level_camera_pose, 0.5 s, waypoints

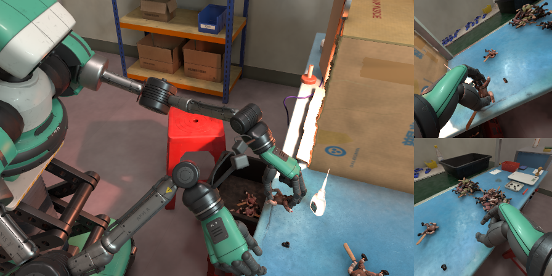R 109 611 384, 61 79 7, 10 1 -99, 12, tips 15 27 124, 15 66 125, 6 44 74, -10 40 66, -22 39 59. L 191 663 585, 1 97 -23, -92 10 39, 35, tips 16 -23 124, 23 -72 125, 6 -72 125, -10 -42 57, -22 -42 51. Camera 1493, 1 63 78, 100 -1 0
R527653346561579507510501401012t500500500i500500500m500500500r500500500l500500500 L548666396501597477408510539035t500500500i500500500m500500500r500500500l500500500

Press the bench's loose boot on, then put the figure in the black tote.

R540662363561579507510501401013i499500500m500500499 L542649416511594467425530559019t501472491i500514496m500514495r499500500
